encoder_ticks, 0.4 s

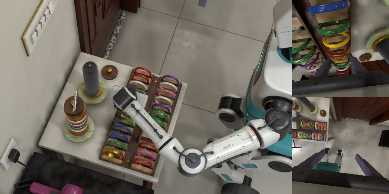R joints 150 13 -115 59 145 -113 45, 408 -109 397, 0 0 -100, 0 -100 0, 128. L joints 82 47 -75 76 110 -81 -61, 552 199 47, 2 -53 -85, 100 3 0, 70. Torso joints 215. Base. Camera 337 941 1531, 10 -45 -89, -94 -33 6
3756,2191,739,2722,3694,757,2561,128,2976,2584,1197,2910,3300,1123,1355,70,215,0,0,2048

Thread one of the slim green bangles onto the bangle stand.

3756,2192,739,2724,3694,759,2561,128,3068,2551,1177,2913,3265,1061,1379,61,216,0,0,2048
